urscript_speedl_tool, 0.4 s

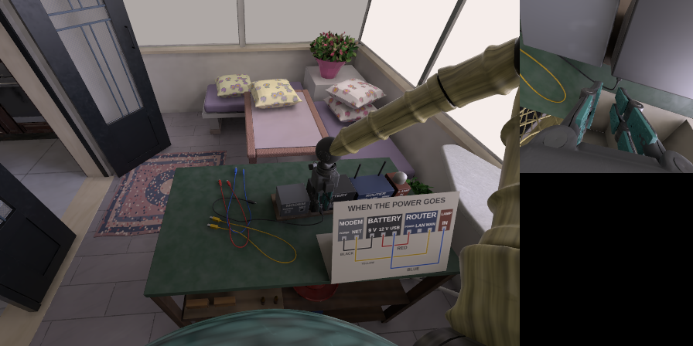R 228 711 551, 3 99 -15, 99 -1 15, 25. Base. Head -12 45. Camera 850, 0 71 71, 100 0 0

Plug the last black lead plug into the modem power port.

speedl(in_tool([-0.008, -0.216, -0.028, 0.02, 0.06, 0.04]), a=5)
rq_move(198)
set_base([0.000, 0.000, 0.000])
set_head([0.00, 0.00])
